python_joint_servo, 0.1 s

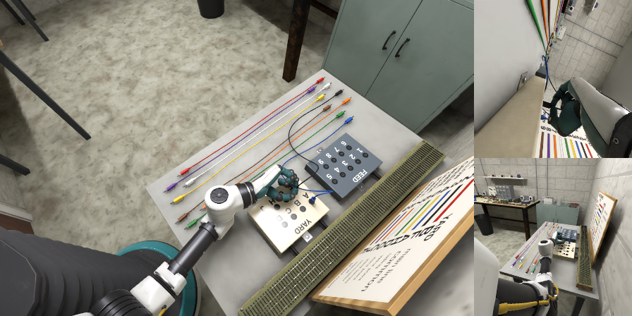R joints 16 17 59 -81 -32 30, 566 -487 69, 20 -94 -27, 98 17 13, 0, tips 15 39 107, 19 53 109, 7 45 63, -10 43 56, -22 42 51. Torso joints 428. Base. Camera 292 -471 694, 40 25 -88, 45 -89 -5
arm.servo_j([0.278, 0.294, 1.032, -1.418, -0.563, 0.517])
arm.gripper.move(0.000)
arm.move_thumb(0.015, 0.039, 0.107)
arm.move_index(0.019, 0.053, 0.109)
arm.move_middle(0.007, 0.045, 0.063)
arm.move_ring(-0.010, 0.043, 0.056)
arm.move_little(-0.022, 0.042, 0.051)
torso.move(0.428)
base.move(0.000, 0.000, 0.000)

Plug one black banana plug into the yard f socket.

arm.servo_j([0.276, 0.291, 1.050, -1.390, -0.568, 0.479])
arm.move_thumb(0.019, 0.052, 0.099)
arm.move_index(0.021, 0.040, 0.100)
arm.move_middle(0.007, 0.045, 0.064)
arm.move_little(-0.021, 0.042, 0.052)
